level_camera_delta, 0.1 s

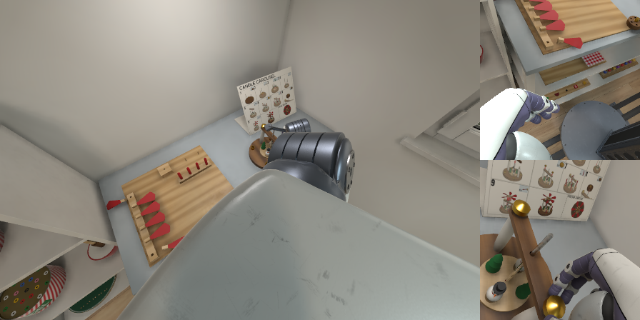R 211 591 512, 0 100 1, 24 -1 97, 20, tips 15 31 124, 24 65 125, 6 65 125, -10 40 61, -21 40 55. L -262 515 -301, 68 74 1, 41 -37 -83, 96, tips 15 12 123, 21 -106 124, 4 -106 125, -13 -107 122, -28 -104 102. Base. Head -58 55. Camera 1521, 0 82 58, 100 0 0

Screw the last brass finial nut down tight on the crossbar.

R500502500499521500485t502520493i498490497m500488496r500500498l500500498 L500500500 B500500500 E500500
